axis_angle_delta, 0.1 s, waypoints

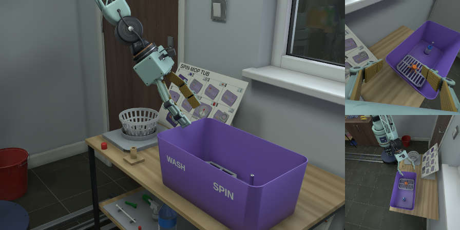R 978 299 224, 57 23 -79, 27 -96 -8, 142. Base. Camera 1552 -757 691, -48 79 -37, 85 52 1

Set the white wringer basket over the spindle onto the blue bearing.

position: -10.4 4.7 -0.3; rotation: 0.24 -0.28 0.93 9.2; gripper: 17.6
base: 0.0 0.0 0.0
